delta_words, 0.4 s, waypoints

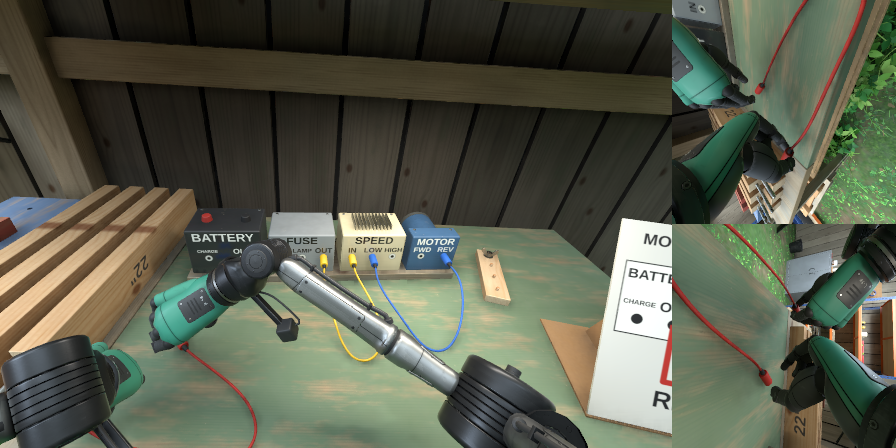R -234 420 327, -48 77 42, -65 0 -76, 16, tips 16 25 124, 15 69 125, 6 43 74, -10 40 66, -21 39 60. L -297 419 189, -69 71 -13, -19 -35 -92, 4, tips 15 -33 124, 16 -60 125, 7 -44 65, -10 -42 57, -21 -41 52. Base. Head -18 21. Camera 464, 3 52 86, 100 -6 0

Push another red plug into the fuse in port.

R left 2 down 28 away 1 cw 3 close 1t501500500i500500500m500500500r500500499l500500500 L close 4t500494499i501506498m500500500r499499499l500500499
